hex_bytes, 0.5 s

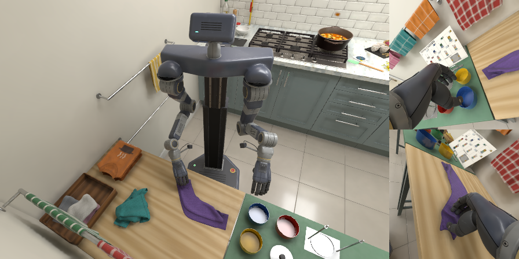R -123 1096 565, 6 99 -14, 35 -15 -92, 29, tips 15 25 124, 21 69 125, 4 69 125, -13 69 122, -28 71 109. L 234 896 417, -6 98 -17, 27 18 95, 47, tips 15 -16 125, 21 -78 125, 4 -78 125, -13 -78 122, -28 -80 109. Base. Camera 1899, -4 75 66, 100 6 0

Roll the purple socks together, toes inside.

7FE7EE850800800800B27800800800800800800800800800800800800800800800800800800800800800824800800800800800800800800800800800800800800800800800800
